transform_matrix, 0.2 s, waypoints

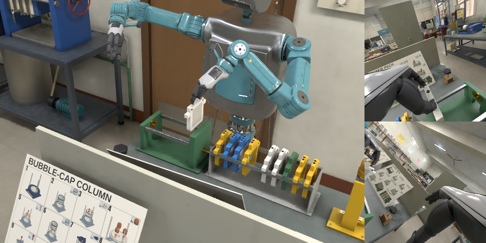R 560 -325 351, 42 23 -88, 77 42 48, 96, tips 15 -12 123, 21 106 124, 4 106 125. L 543 37 276, 8 -40 -91, -100 -4 -6, 24, tips 15 -20 124, 15 -74 125, 6 -45 63. Base. Camera 1632 666 961, -72 -45 -53, -55 84 2
right matrix: -0.482 0.769 0.419 0.560 0.876 0.422 0.232 -0.325 0.001 0.479 -0.878 0.351; gripper: 0.096; thumb: 0.015 -0.012 0.123; index: 0.021 0.106 0.124; middle: 0.004 0.106 0.125
left matrix: 0.012 -0.997 0.075 0.543 -0.913 -0.041 -0.405 0.037 0.407 -0.064 -0.911 0.276; gripper: 0.024; thumb: 0.015 -0.020 0.124; index: 0.015 -0.074 0.125; middle: 0.006 -0.045 0.063
base: 0.000 0.000 0.000

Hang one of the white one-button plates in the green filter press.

right matrix: -0.482 0.770 0.419 0.560 0.876 0.422 0.232 -0.325 0.002 0.479 -0.878 0.352
left matrix: 0.016 -0.996 0.085 0.543 -0.915 -0.049 -0.400 0.040 0.403 -0.071 -0.913 0.238; gripper: 0.010; thumb: 0.015 -0.032 0.122; index: 0.016 -0.062 0.124
